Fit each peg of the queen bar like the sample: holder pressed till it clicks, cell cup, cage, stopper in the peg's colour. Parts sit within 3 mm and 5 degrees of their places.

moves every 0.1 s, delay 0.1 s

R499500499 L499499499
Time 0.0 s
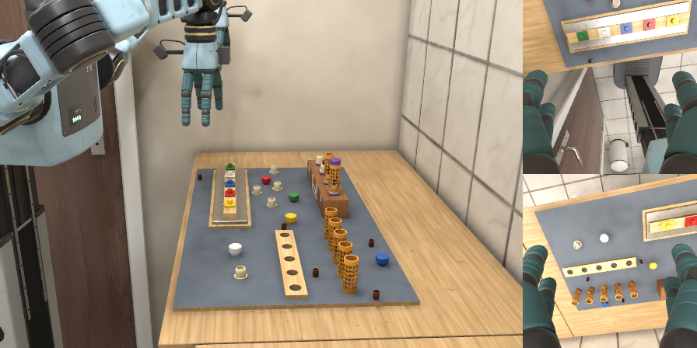C520 R472561519500600500510500599112t519434631i519566631m481566631r481434631e434517453 L471550605500600500490500401112t519566631i519434631m481434631r481566631e423517661

B497497500
B489488500
R497499499 L497499499 B479476500
B470466500
B463459500
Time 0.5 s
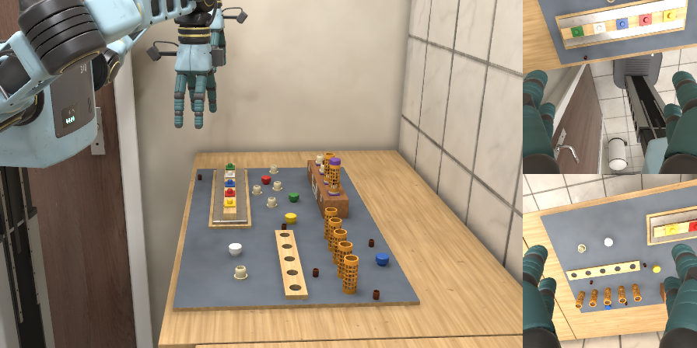C520 R469561516499600499510501599112t519434631i519566631m481566631r481434631e430518449 L468551602499600499490499401112t519566631i519434631m481434631r481566631e419516657

B459455500
B460455500
B464460500
B471468500
B480478500
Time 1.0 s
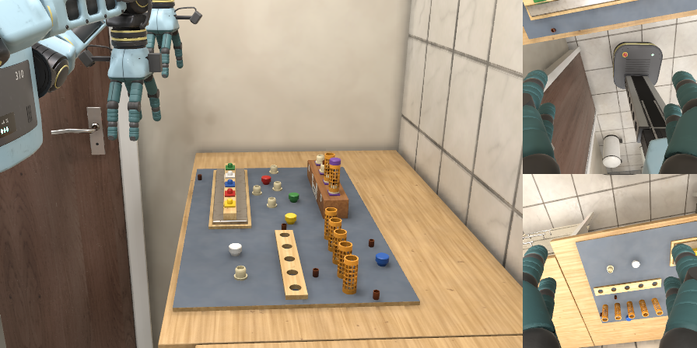C520 R445560494500600500510500599112t519434631i519566631m481566631r481434631e408517430 L443549580500600500490500401112t519566631i519434631m481434631r481566631e397517637

B491490500
hold
hold
hold
hold
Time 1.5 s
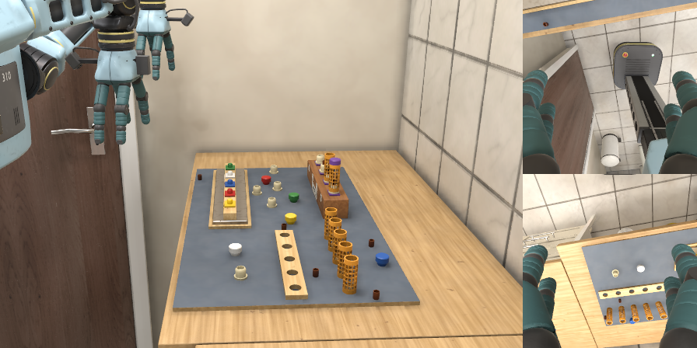C520 R441561491499600500510500599112t519434631i519566631m481566631r481434631e403517425 L440550577500600500490500401112t519566631i519434631m481434631r481566631e392517632

hold
hold
hold
hold
hold
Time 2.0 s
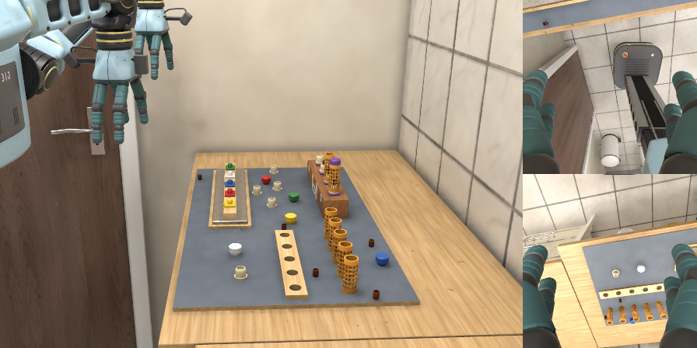C520 R440561490500600500510500599112t519434631i519566631m481566631r481434631e402517425 L439550576500600500490500401112t519566631i519434631m481434631r481566631e392517632

hold
hold
hold
L496511497501502500500
L494525495502504501500e508512503
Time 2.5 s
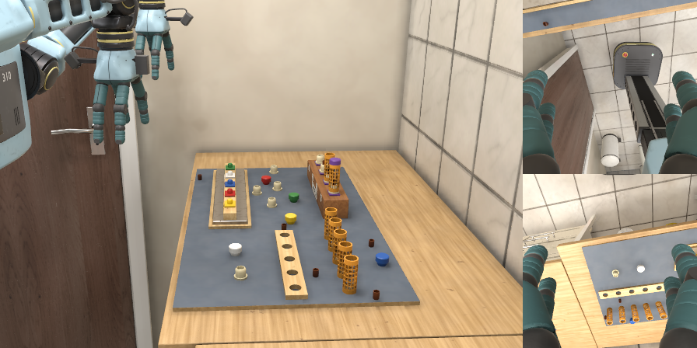C520 R440561490500600500510500599112t519434631i519566631m481566631r481434631e402517425 L439550576500600500490500401112t519566631i519434631m481434631r481566631e392517632

L491543492503507502500
L488555490503510503500
L485563489503511503500
L483565489504511503500e510513501
L482565490504510502500e511511499
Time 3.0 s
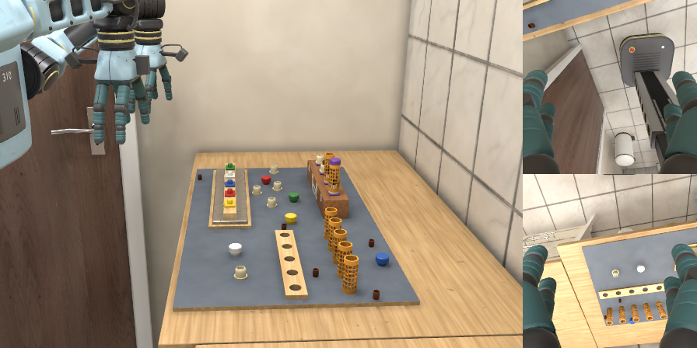C520 R440561490499600500510500599112t519434631i519566631m481566631r481434631e402517425 L435571573497600505477504403112t519566631i519434631m481434631r481566631e395523634

L482565492503510502500e513514498
L482566493503510503500e518521498
L482566495503510503500e520526497
L481566496503510502500e521525494
L480565497503510502500e520528495
